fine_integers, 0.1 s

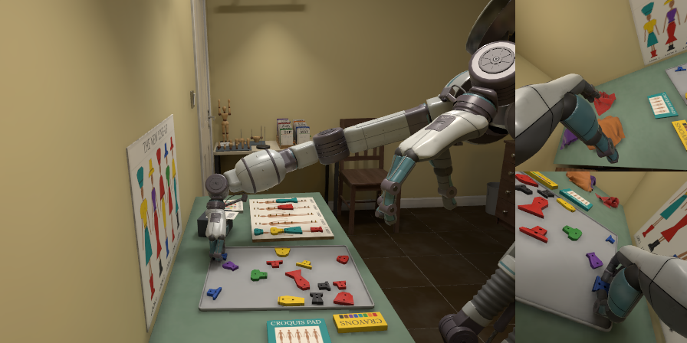R 911 -162 3, 0 3 -100, 10 99 3, 9, tips 24 37 132, 26 78 134, 9 55 82. L 498 416 402, 2 1 -100, -94 -35 -3, 119, tips 22 14 152, 30 -130 154, 6 -130 154. Base. Camera 783 1053 645, -1 -96 -26, -100 1 -2
91139,-16163,331,1639,31368,492,864,2404,3747,13209,2632,7798,13426,853,5503,8164,49846,41613,40229,-25610,17809,-210,11900,2156,1356,15194,2992,-12968,15357,582,-13018,15446,0,0,0

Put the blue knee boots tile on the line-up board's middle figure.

90789,-16563,2327,1647,31359,500,650,2416,3857,13176,2638,7691,13386,854,5551,8138,49841,41606,40252,-25608,17808,-211,11900,2155,1356,15194,2992,-12968,15357,582,-13017,15447,-6,-3,3
